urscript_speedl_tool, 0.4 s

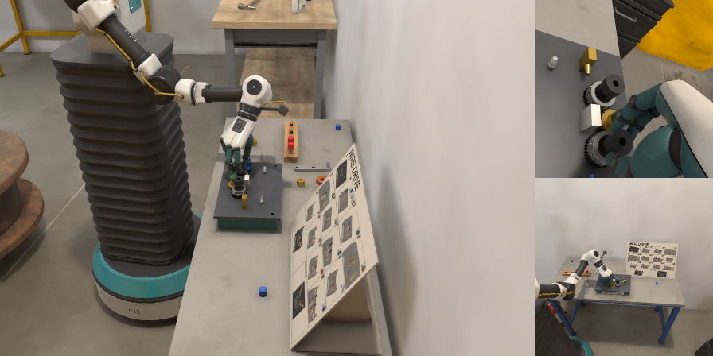R -80 789 1207, -2 100 1, -54 0 -84, 18, tips 15 29 124, 25 63 125, 5 63 125, -10 43 56, -22 42 51. Base. Camera 1696, 0 57 82, 100 0 0

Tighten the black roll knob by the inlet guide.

speedl(in_tool([0.001, 0.001, -0.003, -0.02, 0.01, -0.24]), a=5)
rq_move(202)
set_thumb([-0.010, -0.081, 0.030])
set_index([0.009, 0.048, 0.017])
set_middle([-0.001, 0.039, 0.016])
set_ring([0.000, 0.000, 0.000])
set_little([0.000, 0.000, 0.000])
set_base([0.000, 0.000, 0.000])
